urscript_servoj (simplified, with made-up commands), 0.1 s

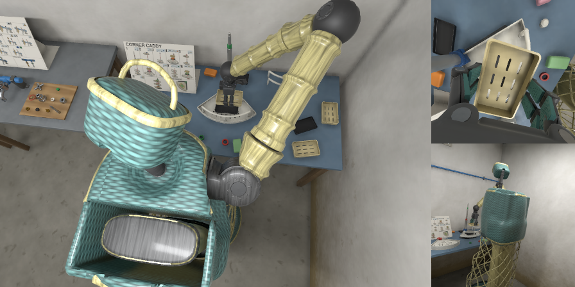R joints 124 27 31 125 93 40 -7, 588 -134 205, 4 0 -100, -100 1 -4, 85. Torso joints 734. Base. Camera -80 -213 1297, 34 10 -94, 13 -99 -6
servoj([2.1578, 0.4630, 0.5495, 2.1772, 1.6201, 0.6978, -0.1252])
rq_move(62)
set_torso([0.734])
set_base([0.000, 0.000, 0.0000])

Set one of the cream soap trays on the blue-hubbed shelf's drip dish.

servoj([2.1026, 0.4271, 0.5535, 2.1344, 1.5850, 0.6743, -0.0936])
rq_move(76)
set_base([0.000, 0.000, 0.0003])
